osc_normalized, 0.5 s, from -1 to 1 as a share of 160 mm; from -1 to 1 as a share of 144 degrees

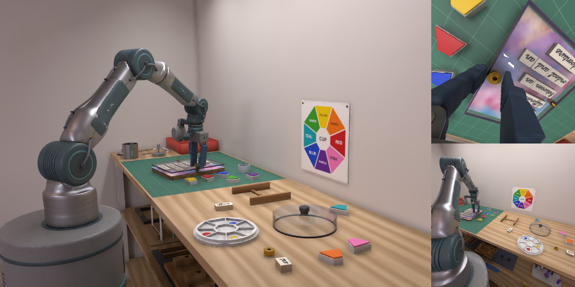R 582 324 52, -3 10 -99, -31 94 10, 32. Base. Camera -107 -1209 414, 45 88 -16, 88 -46 -3

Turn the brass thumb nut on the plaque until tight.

[-0.051, -0.084, -0.001, -0.001, 0.001, 0.437, 0.28, 0.000, 0.000, 0.000]
